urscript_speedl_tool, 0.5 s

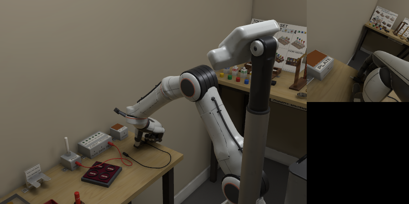R -79 1008 1527, -20 97 16, 61 0 79, 11, tips 24 43 155, 25 90 157, 9 61 105, -14 57 94, -30 55 85. Camera 1006, -1 46 89, 100 3 0

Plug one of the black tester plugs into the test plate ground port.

speedl(in_tool([-0.002, 0.000, 0.002, 0.00, 0.00, 0.00]), a=5)
rq_move(254)
set_thumb([0.000, 0.010, 0.000])
set_index([0.003, -0.014, 0.000])
set_middle([0.000, 0.000, 0.000])
set_ring([0.000, 0.000, 0.000])
set_little([0.000, 0.000, 0.000])
